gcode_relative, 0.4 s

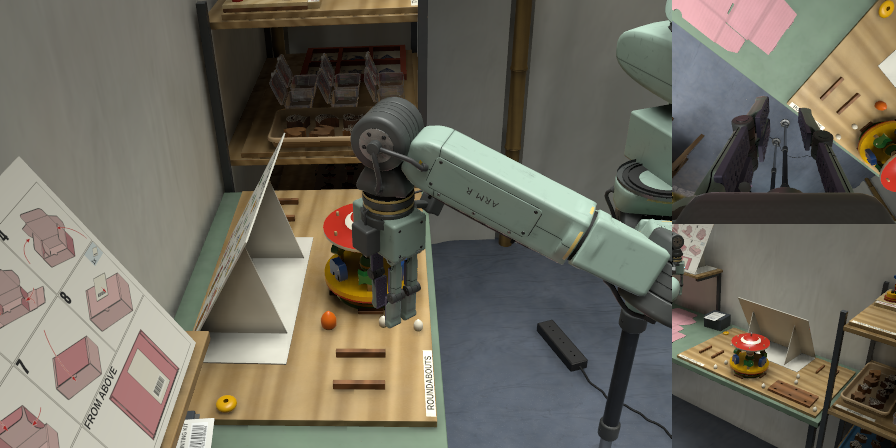R 689 77 314, 1 0 -100, 34 -94 0, 31. Base. Camera 933 808 916, -20 -83 -53, -96 27 -6

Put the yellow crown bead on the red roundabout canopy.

G91 G1 X31.9 Y-25.3 Z-34.0 A0.0 B0.1 C7.0 S48.4
M100 (base) 0.2 0.3 0.0
